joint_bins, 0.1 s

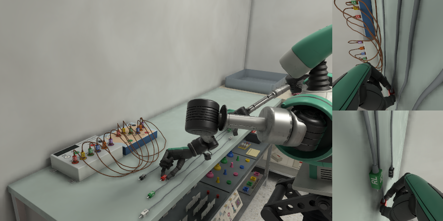R joints 102 65 -121 117 16 -88 52, 502 -402 814, 0 -82 -57, 100 0 0, 3, tips 15 33 125, 16 59 126, 6 43 74, -10 41 66, -21 39 59. L joints 112 36 -132 114 35 -98 71, 506 275 813, 1 82 -57, -100 1 -1, 4, tips 15 -32 124, 16 -58 126, 6 -44 74, -10 -40 66, -22 -39 59. Torso joints 193. Base. Camera -23 1041 1419, 54 -77 -34, -82 -58 2

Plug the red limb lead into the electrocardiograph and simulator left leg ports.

128 128 128 128 128 128 128 0 128 131 127 128 126 127 128 128 127 128 128 127 128 128 126 128 128 128 128 128 128 128 0 128 125 127 129 130 127 128 128 127 128 128 127 128 128 127 128 128 128 128
